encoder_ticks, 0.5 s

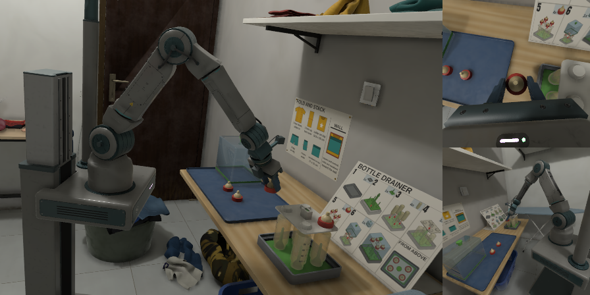R joints 16 26 14 114 -130 -24 -89, 608 46 182, 42 38 -82, 65 -76 -1, 45. Torso joints 512. Base. Camera 421 -1071 625, 0 96 -29, 99 4 12
2235,2349,2210,3341,569,1776,1037,45,512,0,0,2048

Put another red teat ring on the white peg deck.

2263,2434,2118,3122,474,1605,1079,35,512,0,0,2048
